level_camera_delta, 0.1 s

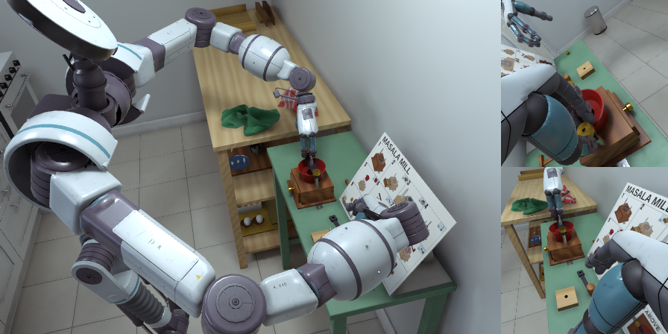R 177 919 827, -53 82 20, 36 0 93, 119, tips 21 -14 152, 30 130 154, 6 130 154. L 101 960 1247, 1 100 0, -12 0 99, 17, tips 22 -38 153, 34 -75 154, 8 -76 154. Base. Camera 1111, -7 63 77, 99 11 0

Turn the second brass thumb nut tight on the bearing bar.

R500500499500500500500t500500500i500500500m500500500 L500500498501553501485t501484496i498506498m500505498 B500500500
